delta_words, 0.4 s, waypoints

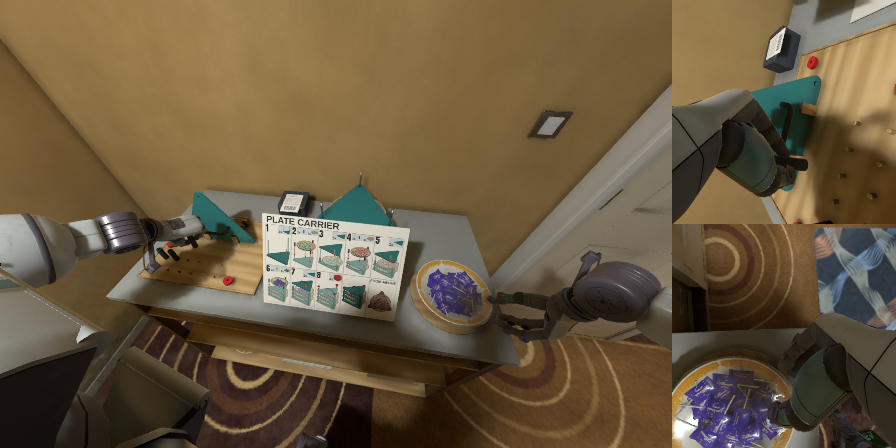R 445 596 256, -51 71 49, 52 70 -49, 48, tips 21 24 153, 30 92 155, 6 93 155. L -496 586 500, -39 85 34, -65 0 -76, 2, tips 21 -42 153, 24 -74 154, 9 -54 82. Base. Head 22 46. Camera 709, 0 72 70, 100 0 0

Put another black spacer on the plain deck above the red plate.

R down 1 away 1 tipaway 0 close 1t500500500m500500500 L right 88 up 39 away 21 cw 2 close 2t501492498i501507498m500499497 B500500500
